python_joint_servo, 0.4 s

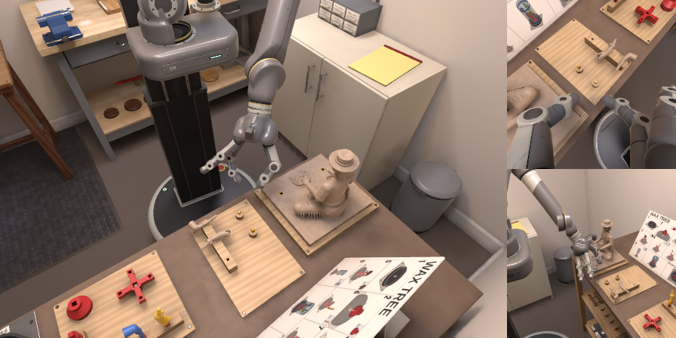R joints -79 58 -51 139 131 9 43, 464 49 106, 42 -38 -82, -68 -74 -1, 41, tips 0 -34 176, 30 120 161, 0 30 178, -30 125 157. Torso joints 920. Camera 950 -168 774, -58 28 -76, 44 90 -1
arm.servo_j([-1.378, 1.009, -0.882, 2.433, 2.291, 0.165, 0.749])
arm.gripper.move(0.041)
arm.move_thumb(0.000, -0.034, 0.176)
arm.move_index(0.030, 0.120, 0.161)
arm.move_middle(0.000, 0.030, 0.178)
arm.move_ring(-0.030, 0.125, 0.157)
torso.move(0.920)

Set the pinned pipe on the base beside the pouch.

arm.servo_j([-1.034, 0.841, -0.727, 2.377, 2.136, -0.036, 0.890])
arm.gripper.move(0.032)
arm.move_thumb(0.000, -0.030, 0.175)
arm.move_index(0.030, 0.124, 0.157)
arm.move_middle(0.000, 0.026, 0.177)
arm.move_ring(-0.030, 0.124, 0.157)
